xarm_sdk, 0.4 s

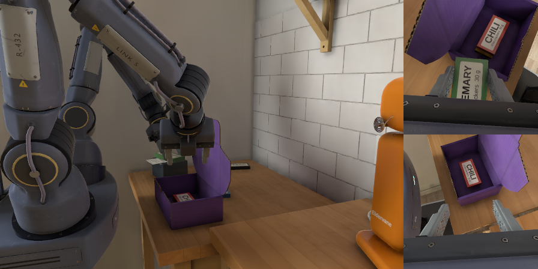R 349 -123 217, 10 66 -74, 99 -15 0, 70. L 363 219 140, 29 -53 -80, -88 -48 0, 53. Base. Camera 228 -796 403, 22 96 -19, 97 -23 -1
right.set_servo_cartesian([349.5, -123.4, 217.3, 179.8, -42.0, 81.4])
right.set_gripper_position(543)
left.set_servo_cartesian([363.2, 219.2, 139.9, -179.8, -37.0, -61.3])
left.set_gripper_position(411)
base.move(0.0, 0.0, 0.0)

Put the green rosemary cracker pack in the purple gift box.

right.set_servo_cartesian([349.7, -123.5, 217.2, 179.9, -42.0, 81.4])
left.set_servo_cartesian([366.8, 117.6, 130.1, -180.3, -37.2, -74.3])
left.set_gripper_position(375)
base.move(0.2, 0.1, 0.0)
